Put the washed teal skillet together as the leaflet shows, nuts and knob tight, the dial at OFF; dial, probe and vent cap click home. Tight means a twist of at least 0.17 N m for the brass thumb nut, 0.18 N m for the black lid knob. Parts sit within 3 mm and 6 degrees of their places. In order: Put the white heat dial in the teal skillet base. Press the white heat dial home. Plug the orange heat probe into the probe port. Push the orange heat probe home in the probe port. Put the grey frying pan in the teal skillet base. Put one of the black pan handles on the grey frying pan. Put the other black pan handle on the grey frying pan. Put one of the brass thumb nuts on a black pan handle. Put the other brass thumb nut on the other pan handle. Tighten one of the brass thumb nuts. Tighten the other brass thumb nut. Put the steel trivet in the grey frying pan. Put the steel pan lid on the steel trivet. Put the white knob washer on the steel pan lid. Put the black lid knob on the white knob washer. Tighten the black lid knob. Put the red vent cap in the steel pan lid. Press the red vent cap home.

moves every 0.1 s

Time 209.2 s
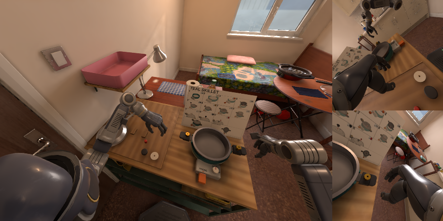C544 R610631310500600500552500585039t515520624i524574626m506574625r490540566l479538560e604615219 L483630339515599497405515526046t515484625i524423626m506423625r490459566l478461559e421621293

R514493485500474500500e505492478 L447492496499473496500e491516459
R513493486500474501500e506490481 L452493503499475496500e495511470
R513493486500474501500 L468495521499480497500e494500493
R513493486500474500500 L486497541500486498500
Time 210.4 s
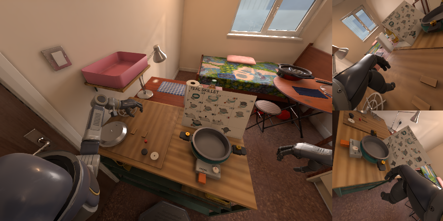C544 R627622293500600501443499582039t515520624i524574626m506574625r490540566l479538560e614600210 L448634384525595517424530443046t515484625i524423626m506423625r490459566l478461559e417620291

R505497494500490500500 L464515537504474497500
L464515537504474498500
L464515537504474498500
L465515538505474498500
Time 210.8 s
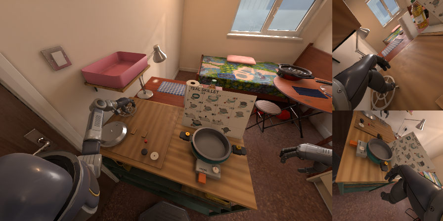C544 R629621291500600501436499577039t515520624i524574626m506574625r490540566l479538560e615598211 L435640399521593529448536423046t515484625i524423626m506423625r490459566l478461559e419621292

L465514538505474499500
L468514535505475500500
L475511527504481500500
L483507519503487500500
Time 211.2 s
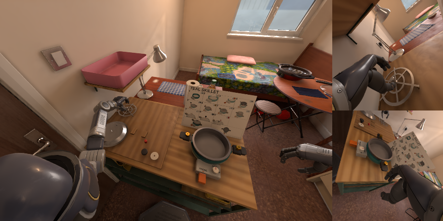C544 R629621291500600500436499577039t515520624i524574626m506574625r490540566l479538560e615598210 L419646416510591541482542411046t515484625i524423626m506423625r490459566l478461559e421619297

L491502510502493501500
hold
hold
hold
